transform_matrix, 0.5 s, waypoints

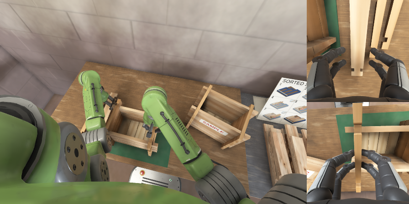R 324 62 205, 0 0 -100, 2 100 0, 8, tips 18 -11 146, 18 13 146, -18 12 146, -18 -12 146. L 440 402 79, 0 0 -100, -2 100 0, 60, tips 18 38 146, 18 -38 146, -18 -39 146, -18 38 147. Base. Head 13 60. Camera 97 16 851, 48 11 -87, 22 -97 0
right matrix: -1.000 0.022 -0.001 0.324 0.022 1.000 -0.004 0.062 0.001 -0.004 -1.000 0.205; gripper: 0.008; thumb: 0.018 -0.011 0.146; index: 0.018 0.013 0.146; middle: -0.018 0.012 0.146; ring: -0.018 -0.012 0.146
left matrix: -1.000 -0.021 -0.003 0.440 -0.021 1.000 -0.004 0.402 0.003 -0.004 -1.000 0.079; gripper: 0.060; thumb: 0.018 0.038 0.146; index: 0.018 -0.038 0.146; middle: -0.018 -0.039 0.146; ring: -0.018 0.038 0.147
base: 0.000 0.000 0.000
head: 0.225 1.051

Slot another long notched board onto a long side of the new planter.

right matrix: -1.000 0.016 -0.001 0.324 0.016 1.000 -0.004 0.062 0.001 -0.004 -1.000 0.187; gripper: 0.000; thumb: 0.018 0.021 0.126; index: 0.018 -0.031 0.114; middle: -0.018 -0.031 0.114; ring: -0.018 0.031 0.115
left matrix: -1.000 -0.013 -0.004 0.440 -0.013 1.000 -0.005 0.402 0.004 -0.004 -1.000 0.032; gripper: 0.061; middle: -0.018 -0.038 0.147
